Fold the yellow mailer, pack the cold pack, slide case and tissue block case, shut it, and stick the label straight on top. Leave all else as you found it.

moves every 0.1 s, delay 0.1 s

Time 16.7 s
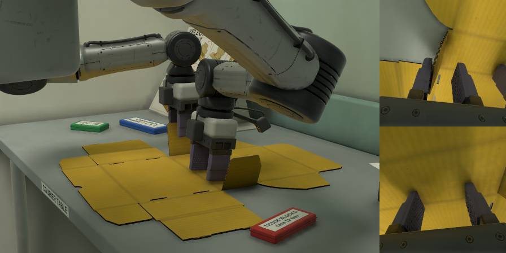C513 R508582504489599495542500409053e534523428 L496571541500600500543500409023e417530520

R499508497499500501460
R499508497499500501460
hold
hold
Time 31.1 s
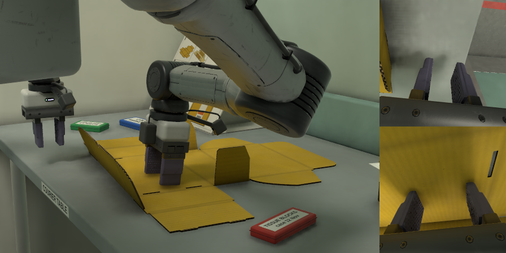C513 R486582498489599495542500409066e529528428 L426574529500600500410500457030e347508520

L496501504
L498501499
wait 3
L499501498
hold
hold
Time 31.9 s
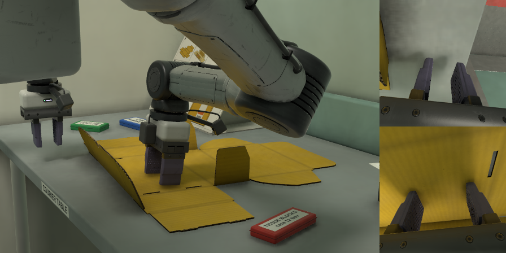C513 R486582498489599495542500409066e529528428 L425574530500600500410500457030e347508520

hold
L507504504500501500470
L516507509500502500500
L521508511500503500500
L521507512
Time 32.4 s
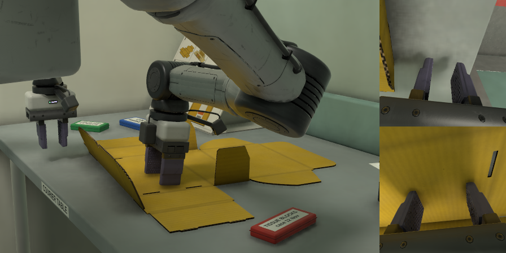C513 R486582498489599495542500409066e529528428 L430576533500600500409500459030e352512521

L524505513500501500500e525513507
L527503513500500500500e528512508
L525502511500496500500
L520501509500491500500
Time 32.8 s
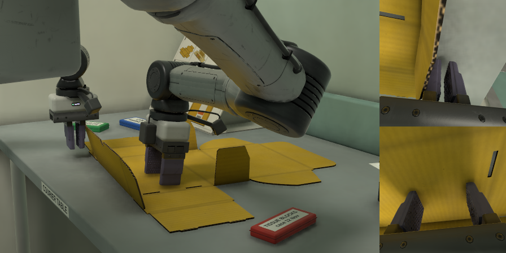C513 R486582498489599495542500409066e529529428 L443578540500600500409500459000e363518524

L516501508500487500500
L515500506500484500500
L517500503500482500500
L520501500500481500500
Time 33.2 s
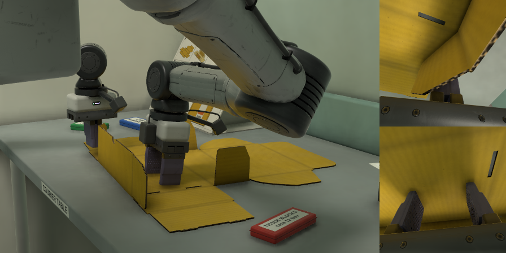C513 R486582498489599495542500409066e529528428 L449578542500600500419500442000e370522525

L522501496500481500500
L522500492500482500500
L519500487500482500500
L517501483500482500500
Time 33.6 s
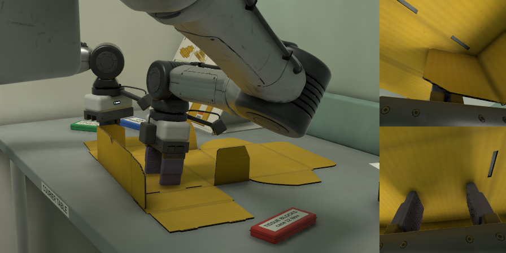C513 R486582498489599495542500409066e529528428 L459577541500600500438500422000e379526524

L513502478500482501500
L509501474500481501500
L505501472500481500500
L501501473500482500500
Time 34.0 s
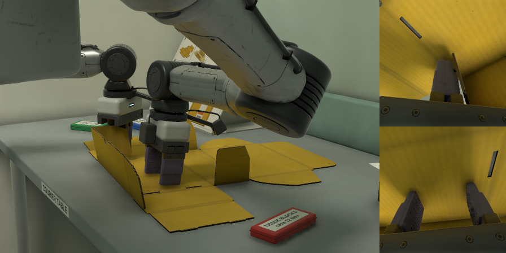C513 R486582498489599495542500409066e529529428 L464577532500600500462500408000e383531522

L497502477500482500500
L495501481500482500500
L494501484499484500500
L494501486499488500500
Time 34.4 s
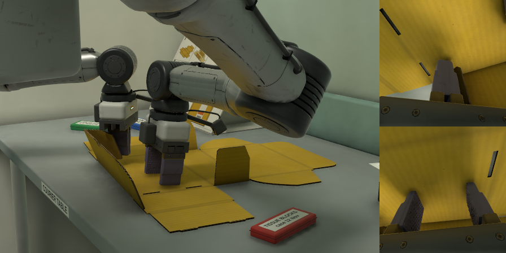C513 R486582498489599495542500409066e529528428 L463578522500600500490500401000e381534519

L495501491500493500500
L499500498
L510499510499499500500
L520497519499497501500
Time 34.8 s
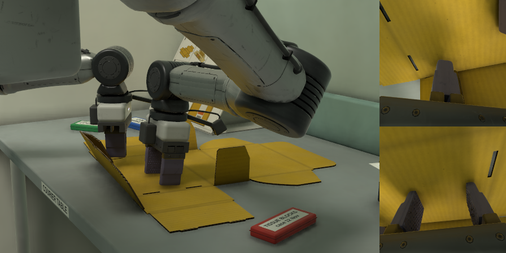C513 R486582498489599495542500409066e529528428 L463578521500600500496500400000e382535519

L523496517500493502500
R497506496 L520497509500488504500
R500494497499500500500 L515498500499484505500
R503479496 L512499496499482506500
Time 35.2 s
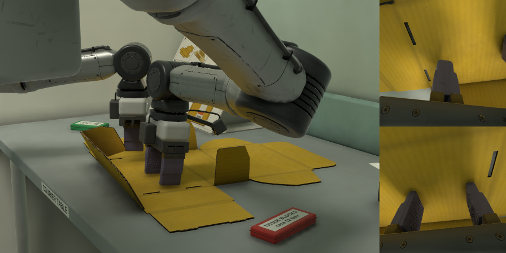C513 R486582498489599495542500409065e529528428 L472576527496600499510500400000e394536519

R502466487501500499500 L510500494499482506500
R499462475502501497500 L510501495499483505500e517499499
R492466464501501497500 L505510494500487504500e509496502
R486472459501501497500e518495487 L500519495500492503500e503500500
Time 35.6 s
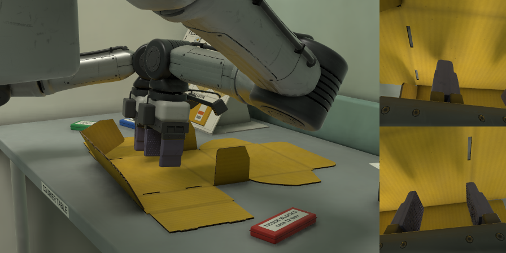C513 R486568490492600496541500409065e537525424 L477576525489599496535500406000e401536519

R480479456501501497500e513498489 L497517497
R477485456501501497500 L497511499500499500500
R472493458501501497500e502501497 L497508499
R469499460501501497500e499497503 L496509499
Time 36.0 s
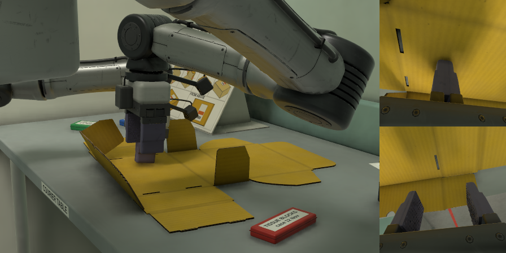C513 R477560472496600499540500408065e541525420 L476582524488599495539501408000e400537518

R471501465501500498500e495500505 L495509499
R477501471500500498500e495500506
R486501483e497498506
R494500494
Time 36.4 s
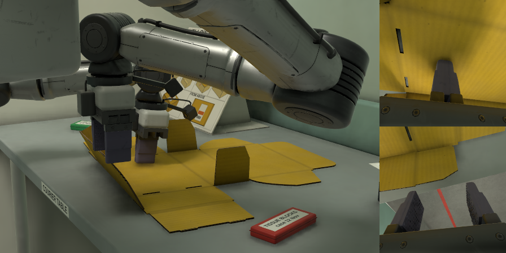C513 R467560458500600500540500408065e539524422 L476582524489599496539500408000e400537518

hold
hold
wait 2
R498501499
R497501498
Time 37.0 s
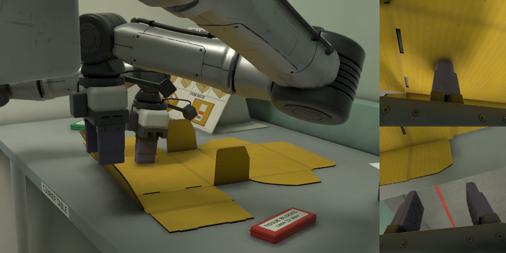C513 R466560458500600500540500408065e539524423 L476582524489599496539500408000e400537518

hold
hold
hold
R494511497500500500460
R489522494500500500460
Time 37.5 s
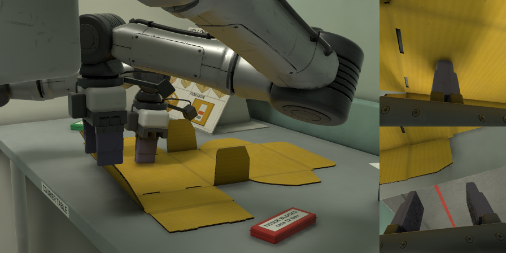C513 R466560458500600500540500408065e538525423 L476582524489599496539500408000e400537518

R490529495500500500460
R496530498
R505529501500500500460
R512524504500500501460
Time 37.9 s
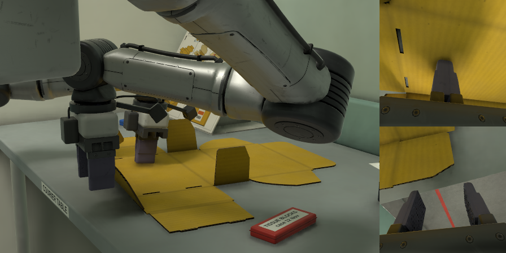C513 R464574457501600500540499408046e536531420 L476582524489599496539500408000e400537518

R521514508501501501460e513496490
R528506511501500500463
R532501511
R532500511
